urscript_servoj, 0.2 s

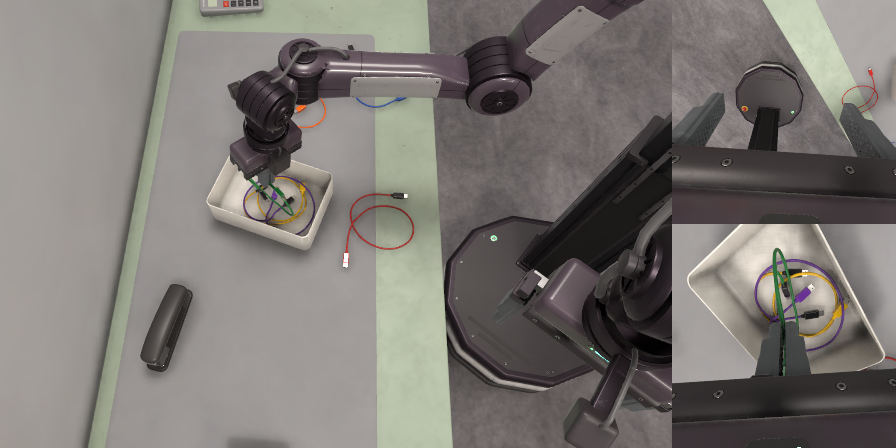R joints 15 15 49 74 -49 -88 99, 444 -553 111, 12 -5 -99, -98 18 -12, 3. L joints 125 -8 -114 67 -78 42 162, 509 -69 447, 0 0 -100, 0 -100 0, 110. Torso joints 931. Camera 706 -175 945, -30 -25 -92, -64 76 0
servoj([0.2690, 0.2634, 0.8529, 1.2906, -0.8570, -1.5358, 1.7270]) # right
rq_move(249) # right
servoj([2.1815, -0.1318, -1.9845, 1.1757, -1.3626, 0.7414, 2.8278]) # left
rq_move(0) # left
set_torso([0.931])

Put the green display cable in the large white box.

servoj([0.2593, 0.3086, 0.7883, 1.1573, -0.8545, -1.5282, 1.7735]) # right
rq_move(255) # right
servoj([2.1835, -0.1308, -1.9826, 1.1784, -1.3640, 0.7415, 2.8291]) # left
